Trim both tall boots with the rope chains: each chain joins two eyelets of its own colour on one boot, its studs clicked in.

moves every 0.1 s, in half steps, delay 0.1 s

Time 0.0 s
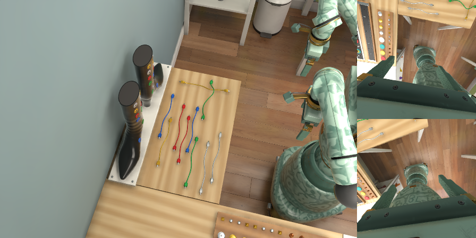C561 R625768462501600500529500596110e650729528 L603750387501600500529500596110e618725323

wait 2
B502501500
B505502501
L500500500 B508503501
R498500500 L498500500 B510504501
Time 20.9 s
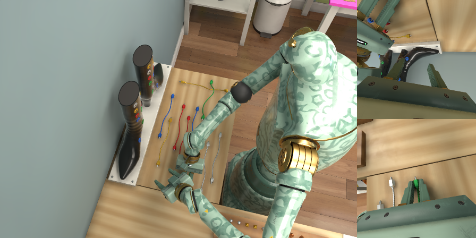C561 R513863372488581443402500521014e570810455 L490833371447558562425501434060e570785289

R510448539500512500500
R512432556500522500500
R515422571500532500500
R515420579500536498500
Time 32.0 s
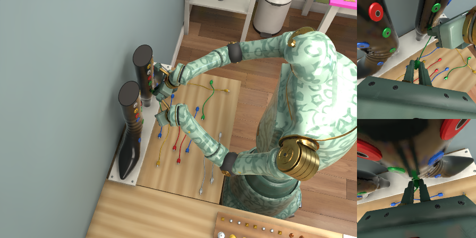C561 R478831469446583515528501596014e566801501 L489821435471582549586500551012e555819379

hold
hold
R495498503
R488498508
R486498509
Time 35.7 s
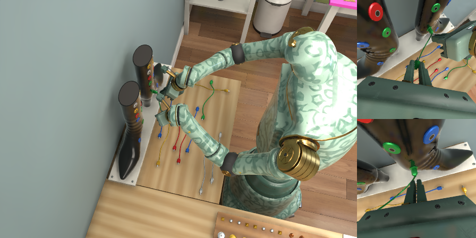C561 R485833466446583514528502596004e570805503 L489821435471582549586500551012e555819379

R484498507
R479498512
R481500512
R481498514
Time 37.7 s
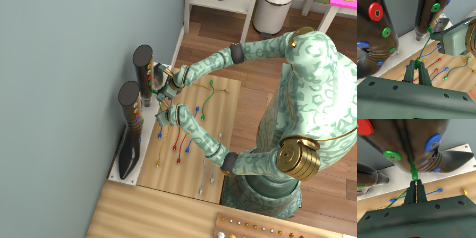C561 R483833467447583514528502596004e569804502 L490821435471582549586500551012e555819379

hold
hold
hold
hold
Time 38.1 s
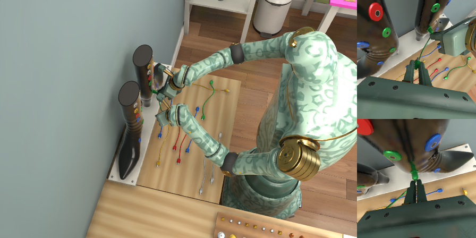C561 R483833467447583514528502596004e569804502 L490821435471582549586500551012e555819379

hold
hold
R495500503502500500530
hold
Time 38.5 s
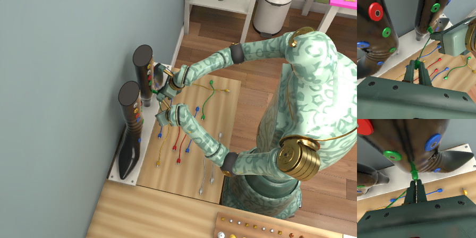C561 R483833467447583514528502596004e569804502 L490821435471582549586500551012e555819379

hold
hold
hold
hold
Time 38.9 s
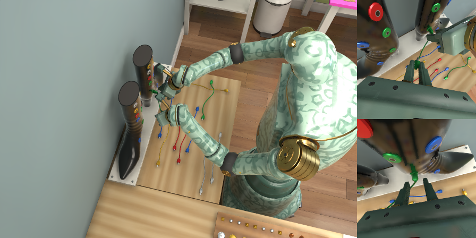C561 R482833468446583515528501596034e568804502 L489821435471582549586500551012e555819379

R502498500
R511494498
R522492493 L500498500
R544494487500492500500e522510523 L496492509500492500500
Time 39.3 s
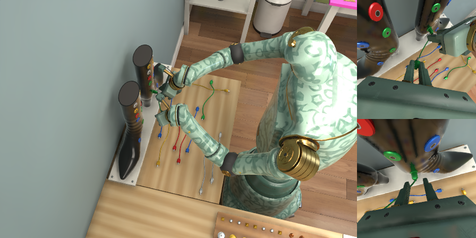C561 R483832467446583515528501596034e569804502 L489821435471582549586500551012e555819379

R563498483500478500500 L491484525500484500500
R580510483500456500500 L479472549500468500500e481474531
R590524481500434500500 L471462567500454500500e468458536
R595534480500418500500 L469460569500454502500e460450534
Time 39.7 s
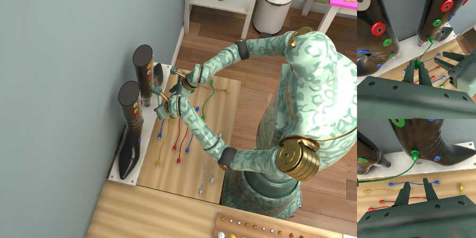C561 R498833464444583502504501600034e576807510 L486817443463582543575499566012e553816383

R597542478498410500500 L473464560500460502500e459450528
R595544478498406500500 L482476537502474502500e470464514
R593542479498408502500 L492488517502488500500e483480502
R589544478498412502500
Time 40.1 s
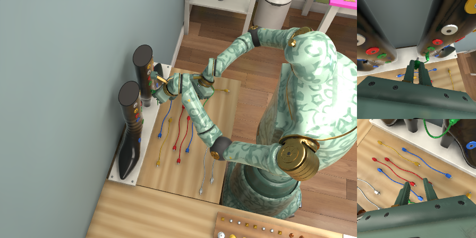C561 R518842460454582466441500581034e593805527 L481811454453582532557500582012e545806389

R582550481498418500500
R560548487498438500500
R539546490498460500500
R520532494498480500500
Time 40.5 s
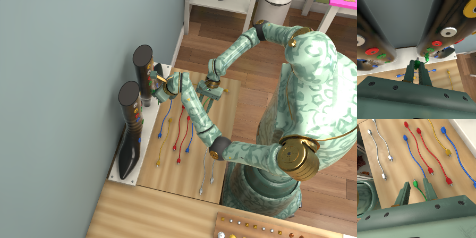C561 R533852456476581447409500541034e600801533 L481811454453582532556500583012e544805389

R509516498
R502506500
hold
hold
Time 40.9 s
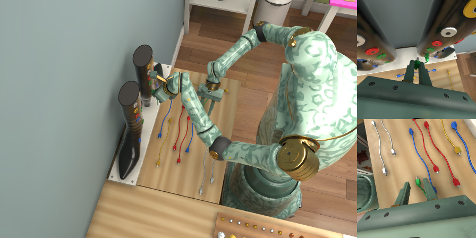C561 R535856456479581445407500536034e601803533 L481811454453582532556500583012e544805389

hold
hold
hold
hold
R499512496502498500500 L501504515
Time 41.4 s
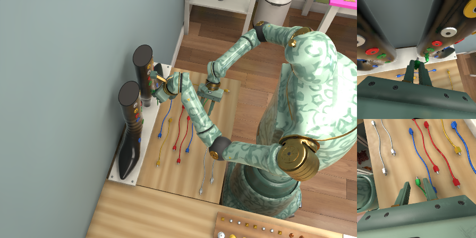C561 R535856456479581445407500536034e601803533 L481811454453582532556500583012e544805389

R497528493502496500500 L501508531
R497536493500496500500 L500510545e484478507
R499534494500496500500 L498512549e480472506
R501520496 L490508535502500502500e486476509
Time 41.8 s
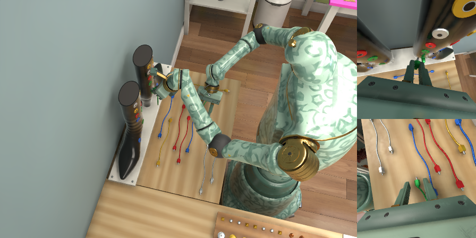C561 R534861455481581445406500534034e600805530 L481812460453582532556500583012e543802390

R500506498 L487502524e490480508
L484500515
L483500511500500500500
L488500510
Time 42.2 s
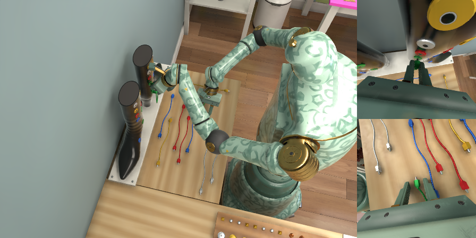C561 R534863454481581445406500533034e600806529 L478814466452582532556500583012e540797392

L488502508
hold
L495500503
L500500500
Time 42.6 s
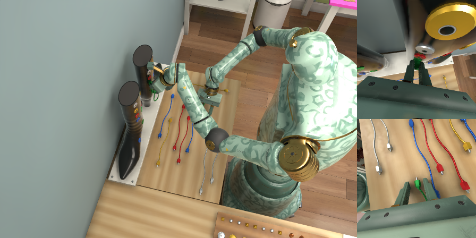C561 R534863454481581445406500533034e600806529 L477814466452582532556500583012e540795393

L504500499
L504500499
hold
hold
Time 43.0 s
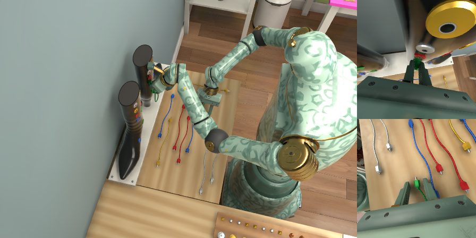C561 R534863454481581445406500533034e600806529 L477814466452581532556500583012e540796393

hold
hold
hold
hold
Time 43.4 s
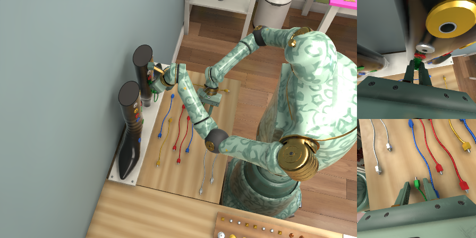C561 R534863454481581445406500533034e600806529 L477814466452581532556500583012e540796393

R500500500500500500466 L495500503
L488500508
hold
hold
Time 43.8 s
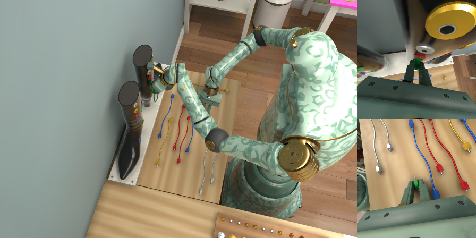C561 R534863454481581445405500533014e600806529 L477814466452582532556500583012e540795393

L493500503
L498500500
hold
hold
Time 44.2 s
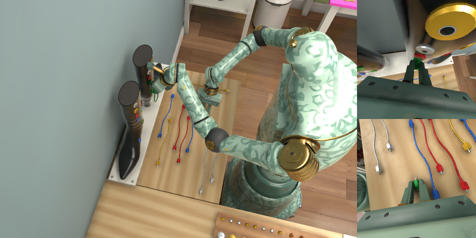C561 R534863454481581445406500533014e600806529 L477814466453582532556500583012e540796393

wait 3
R500502500
hold
hold
L500500500
L502500500
hold
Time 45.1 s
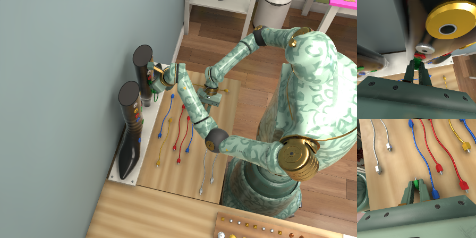C561 R534863454481581445406500533014e600806529 L477814466452582532556500583012e540796393

L504498499
hold
hold
L502498498500500498510
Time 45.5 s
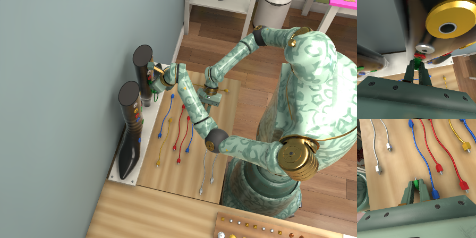C561 R534863454481581445405500533014e600806529 L477814466452581532556500583012e540796393

L502498500500500498506
hold
L502500498
L517502487
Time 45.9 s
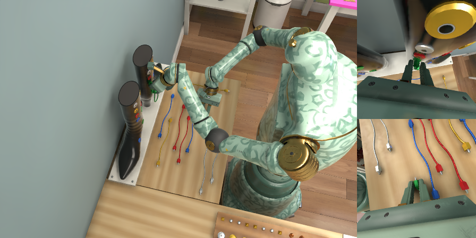C561 R534863454481581445406500533014e600806529 L477814466452582532556500583018e540796393

L534502475
R500502500 L529500478
L517500489
hold
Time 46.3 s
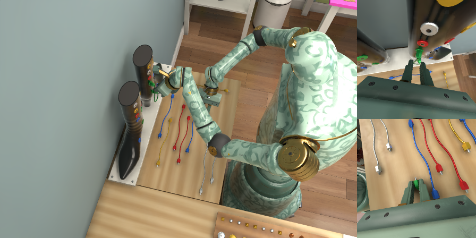C561 R534863454481581445406500533014e600806529 L483814462452582533556500583018e543802391

hold
hold
L500498500498500500489
hold
hold
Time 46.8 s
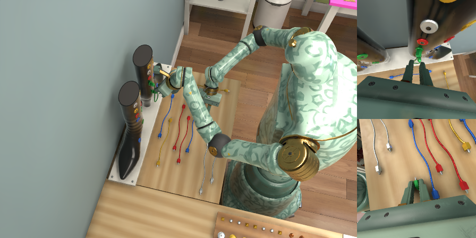C561 R534863454481581445406500533014e600806529 L483814462452582532556500583005e543802391

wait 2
L495500503
L490500506
L483500511
L479500512
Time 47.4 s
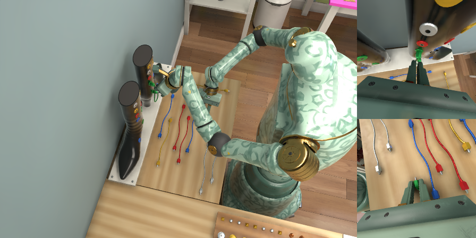C561 R534863454481581445406500533014e600806529 L482814463453582532556500583005e543801391

L484498509
hold
L490502506
L497500503
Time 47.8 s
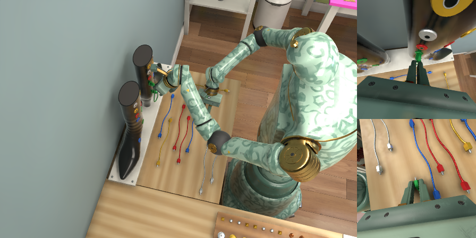C561 R535863454481581445405500533014e600806529 L481814464453583531556500583005e542799392

L498502502
L496502501
hold
hold
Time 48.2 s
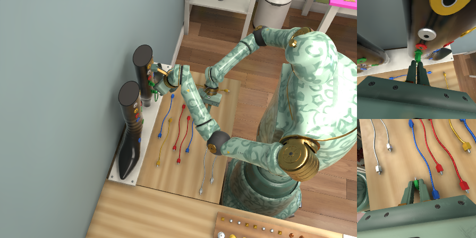C561 R534863454481581445406500533014e600806529 L481814464453582531556500583005e542800392

hold
hold
hold
hold
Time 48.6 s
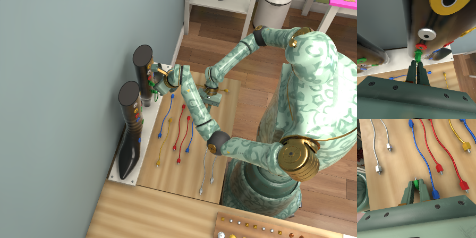C561 R534863454481581445406500533014e600806529 L481814464453582532556500583005e542800392

hold
hold
hold
hold
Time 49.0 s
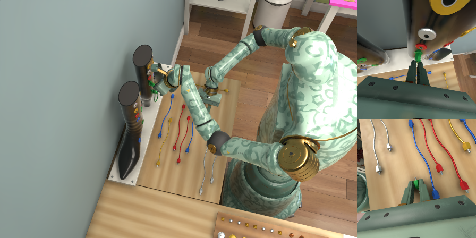C561 R534863454481581445406500533014e600806529 L481814464453582532556500583005e542800392

hold
hold
hold
R501492506 L496500501502500500540
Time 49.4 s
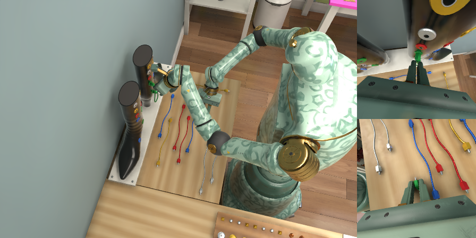C561 R534863454481581445406500533014e600806529 L481814464453582532556500583005e542800392

R503480515 L496500501502500500540
R506458530500498500500 L498502502500500500540
R513436546 L502500498
R516422559500496500500 L512494492
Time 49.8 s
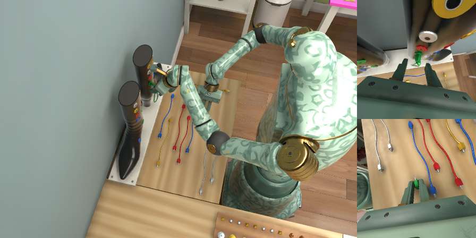C561 R535857459481581445405500532014e602800535 L480814464453582532556500583059e542800392

R517416571 L524492485500502502500
R520412576498494500500 L536492475495510505500
R520414576498494500500 L544492469490522510500e511534470
R519418580500494500500 L541502470481540520500e500530453
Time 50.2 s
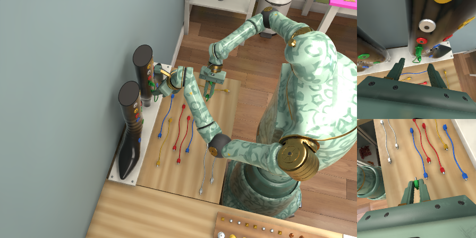C561 R538841473482581445405500530014e608789543 L485813461453582532559502581059e544804390

R520420586500494498500 L533514472471556529500
R522428589498494498500 L528520475466566532500
R524436589498494500500 L525522479466568534500
R518442576 L525524481466568535500
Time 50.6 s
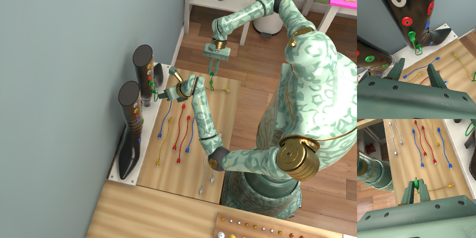C561 R543824491485581444403500526014e618774550 L493815455450579536581529550059e543809378

R514450556500496500500 L525522479465568537500
R507458534 L525522479463568539500
R503466513 L525522481465564539500
R502468502 L525522481465564539500
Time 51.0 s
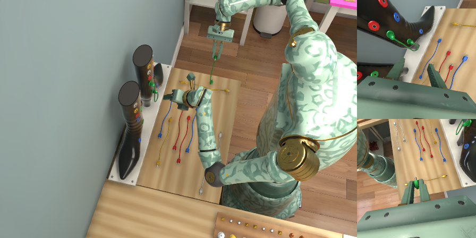C561 R546813504486581443403499523014e624766552 L498820451448574542580559494059e539809363

R500462500 L527520481464564541500
R498448500500504500500 L525520481464562543500
R496436499500508500500 L527522481464562543500
R490428488500514500500 L527520481463560545500
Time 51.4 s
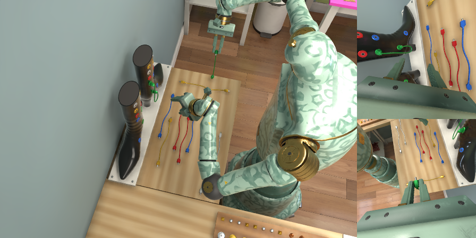C561 R546804505485581444403499525014e625764552 L504825447447570548544571445059e536805350

R481428475500520500500 L527520481463558545500
R472442461500528500500 L524520483466554544500
R464464447498536500500 L521518486469548538500
R457482435498544500500 L517512489478532528500
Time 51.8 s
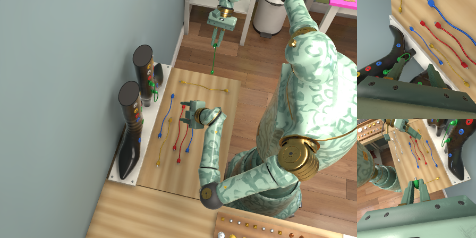C561 R542790500477582447408500539014e621763552 L510830443446565554490558419059e534800341

R449494425500552500500 L511508496488520516500
R441498413500558500500 L513512505488520516500
R439498407500562502500 L517518514483524523500
R440500407500562502500 L531530527473538537500
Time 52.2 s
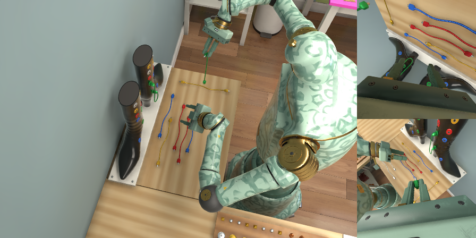C561 R531788484460582459429501570014e606766550 L513832442446563556463543417059e533798339

R443498414500558502500 L537540539465550548500
R450498428500550502500 L523534544470544543500
R458500438500544502500 L504524548479532530500
R466500450500536500500 L493510550490516516500
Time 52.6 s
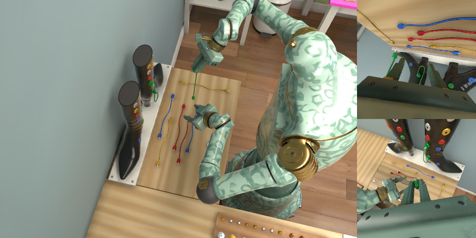C561 R519788465447582479464501593014e580765538 L519840450446559560430509429059e531797347

R474500461500526500500 L490500547497504503500
R484500472500518500500 L505496542
R490500481500512500500 L521496535
R495500493500506500500 L520496523
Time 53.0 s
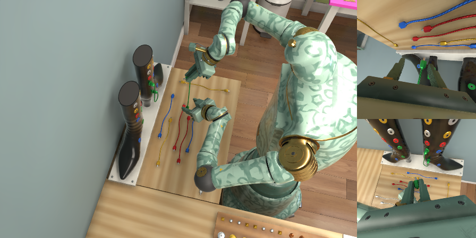C561 R513788456443582491485501599014e567761527 L518841460446558561425500434059e530796357

R498498498 L512498511
hold
hold
hold
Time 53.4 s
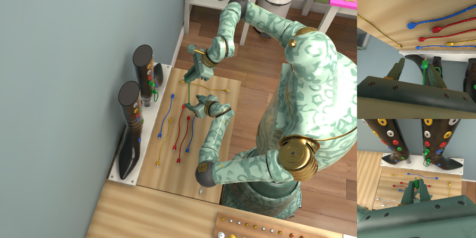C561 R512788455443582493488501599014e565760526 L521841463446558561425500434059e531798361

hold
L502498500
R504498501
hold
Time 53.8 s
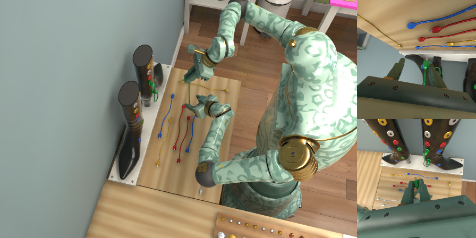C561 R512788455443582492488501599014e565760526 L521841463446558561425500434059e531798361

hold
hold
hold
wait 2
L500500498500500500460
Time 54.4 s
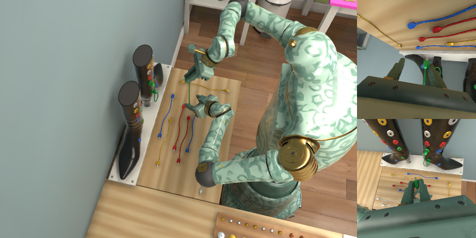C561 R512788455443582492488501599014e565760526 L521841463446558561425501434059e531798361

L500500498500500500460
L500498500500500500460
L502498500500500500480
hold
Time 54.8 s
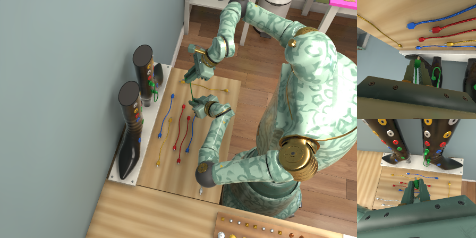C561 R512788455443582492488501599014e565760526 L521841463446558561425501434013e530798361

hold
hold
hold
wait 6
R498504500 L495498495506492493500e499500496
